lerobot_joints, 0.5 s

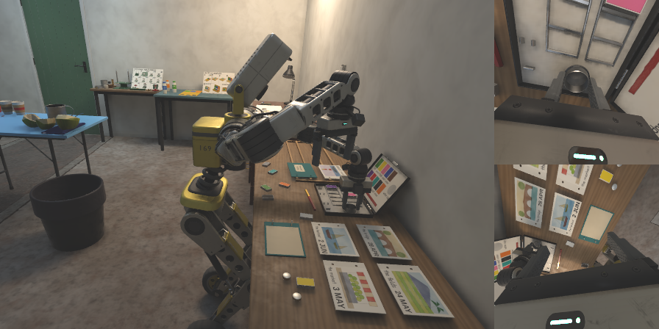R joints 143 63 -109 105 -60 112 -80, 349 -310 308, 0 0 -100, -83 -56 0, 110. L joints 82 -8 -88 51 82 -88 -29, 507 -73 26, 1 0 -100, 100 4 1, 43. Torso joints 312. Base. Camera 164 -1102 596, -7 92 -38, 100 9 4
{"right_j1.pos": 142.5, "right_j2.pos": 63.5, "right_j3.pos": -108.6, "right_j4.pos": 105.1, "right_j5.pos": -59.8, "right_j6.pos": 111.6, "right_j7.pos": -80.0, "right_grip.pos": 100, "left_j1.pos": 82.4, "left_j2.pos": -7.6, "left_j3.pos": -87.5, "left_j4.pos": 51.3, "left_j5.pos": 81.6, "left_j6.pos": -87.8, "left_j7.pos": -29.1, "left_grip.pos": 39, "t1.pos": 312.0, "forward.pos": 0.0, "left.pos": 0.0, "turn_left.pos": 0.0}

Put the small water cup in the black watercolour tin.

{"right_j1.pos": 142.5, "right_j2.pos": 63.5, "right_j3.pos": -108.6, "right_j4.pos": 105.2, "right_j5.pos": -59.8, "right_j6.pos": 111.6, "right_j7.pos": -80.0, "right_grip.pos": 100, "left_j1.pos": 82.3, "left_j2.pos": -7.6, "left_j3.pos": -87.5, "left_j4.pos": 51.2, "left_j5.pos": 81.5, "left_j6.pos": -87.8, "left_j7.pos": -29.1, "left_grip.pos": 52, "t1.pos": 311.9, "forward.pos": 0.0, "left.pos": 0.0, "turn_left.pos": 0.0}
